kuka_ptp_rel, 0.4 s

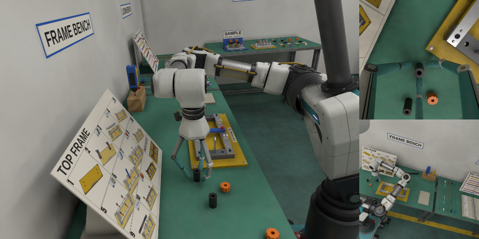R joints 120 18 -87 103 -78 94 76, 480 62 13, 0 0 -100, -99 -17 0, 38, tips 0 -25 199, 22 13 199, -22 13 199. Torso joints 127. Base. Camera 447 649 510, 11 -88 -46, -99 -8 -7

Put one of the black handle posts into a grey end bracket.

GRIP(25.0)
SET_thumb({thumb_x 0.0, thumb_y 5.8, thumb_z 0.0})
SET_index({index_x -5.6, index_y -3.2, index_z 0.0})
SET_middle({middle_x 5.0, middle_y -2.8, middle_z 0.0})
